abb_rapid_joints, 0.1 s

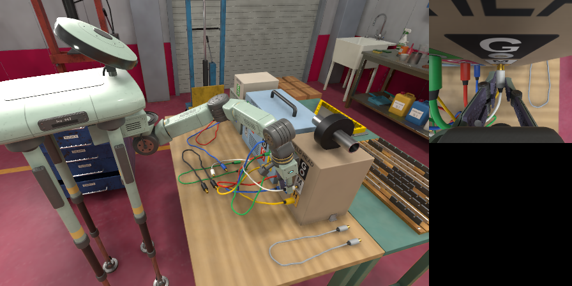R joints 20 113 85 76 87 98 99, 573 -520 968, 30 -8 -95, -26 -97 0, 17. Torso joints 563. Base. Camera 63 -882 1549, 41 71 -57, 86 -50 0
MoveAbsJ [20.3,113.2,85.0,76.1,86.7,97.7,98.7], vmax, fine, tool0;
g_MoveTo 16.5;
Set_torso [563.5];
Set_base [0.0,0.0,0.0];

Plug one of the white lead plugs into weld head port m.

MoveAbsJ [20.5,113.0,85.3,74.8,87.1,97.5,99.9], vmax, fine, tool0;
g_MoveTo 0.0;
